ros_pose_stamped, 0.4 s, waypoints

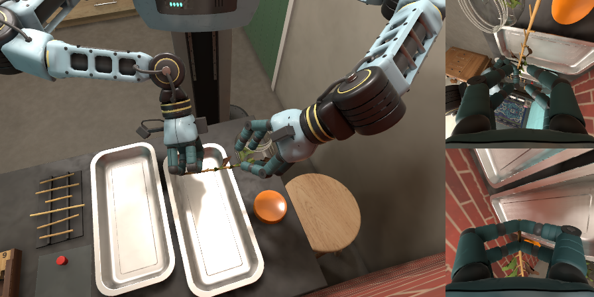R 515 -24 98, 67 13 -73, -74 11 -66, 0, tips 19 -6 108, 19 6 108, -19 6 108, -19 -6 108. L 517 96 185, -12 -61 -78, 93 21 -30, 20, tips 19 18 131, 19 -18 131, -19 -18 131, -19 18 131. Base. Camera 771 31 635, -52 2 -86, 5 100 0
right_pose: {position: {x: 0.5154, y: -0.0236, z: 0.0982}, orientation: {x: -0.638, y: 0.676, z: -0.197, w: 0.312}}
right_gripper: {position: 0.0000}
right_thumb: {thumb_x: 0.0186, thumb_y: -0.0056, thumb_z: 0.1083}
right_index: {index_x: 0.0186, index_y: 0.0057, index_z: 0.1082}
right_middle: {middle_x: -0.0186, middle_y: 0.0057, middle_z: 0.1081}
right_ring: {ring_x: -0.0186, ring_y: -0.0056, ring_z: 0.1080}
left_pose: {position: {x: 0.5168, y: 0.0958, z: 0.1852}, orientation: {x: 0.552, y: 0.765, z: -0.299, w: 0.140}}
left_gripper: {position: 0.0201}
left_thumb: {thumb_x: 0.0185, thumb_y: 0.0183, thumb_z: 0.1315}
left_index: {index_x: 0.0186, index_y: -0.0180, index_z: 0.1312}
left_middle: {middle_x: -0.0186, middle_y: -0.0180, middle_z: 0.1308}
left_ring: {ring_x: -0.0186, ring_y: 0.0177, ring_z: 0.1310}
base: {forward: 0.0000, left: 0.0000, turn_left: 0.000}

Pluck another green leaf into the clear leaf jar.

right_pose: {position: {x: 0.5152, y: -0.0234, z: 0.0983}, orientation: {x: -0.638, y: 0.677, z: -0.197, w: 0.311}}
right_thumb: {thumb_x: 0.0186, thumb_y: 0.0073, thumb_z: 0.0972}
right_index: {index_x: 0.0186, index_y: -0.0133, index_z: 0.0842}
right_middle: {middle_x: -0.0186, middle_y: -0.0133, middle_z: 0.0880}
right_ring: {ring_x: -0.0186, ring_y: 0.0133, ring_z: 0.0870}
left_pose: {position: {x: 0.5216, y: 0.0858, z: 0.1624}, orientation: {x: 0.557, y: 0.765, z: -0.293, w: 0.140}}
left_thumb: {thumb_x: 0.0185, thumb_y: 0.0182, thumb_z: 0.1315}
left_index: {index_x: 0.0186, index_y: -0.0186, index_z: 0.1307}
left_middle: {middle_x: -0.0186, middle_y: -0.0175, middle_z: 0.1308}
left_ring: {ring_x: -0.0186, ring_y: 0.0178, ring_z: 0.1309}
